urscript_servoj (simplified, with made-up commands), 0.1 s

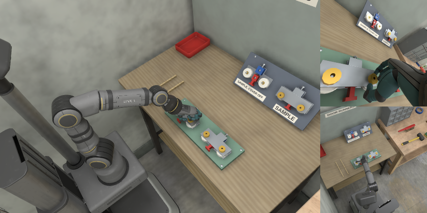R joints 36 -10 22 122 -17 35 36, 432 -111 42, -1 2 -100, 79 -61 -2, 16, tips 14 19 91, 14 59 92, 6 36 61. Torso joints 386. Base. Camera 102 -608 891, 25 59 -77, 80 -57 -17
servoj([0.6202, -0.1819, 0.3754, 2.1378, -0.3018, 0.6159, 0.6213])
rq_move(205)
set_thumb([0.014, 0.019, 0.091])
set_index([0.014, 0.059, 0.092])
set_middle([0.006, 0.036, 0.061])
set_torso([0.386])
set_base([0.000, 0.000, 0.0000])

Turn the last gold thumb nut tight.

servoj([0.4046, -0.1691, 0.0212, 2.1382, 0.2469, 0.5584, -0.3860])
rq_move(206)
set_thumb([0.014, 0.020, 0.091])
set_index([0.014, 0.059, 0.091])
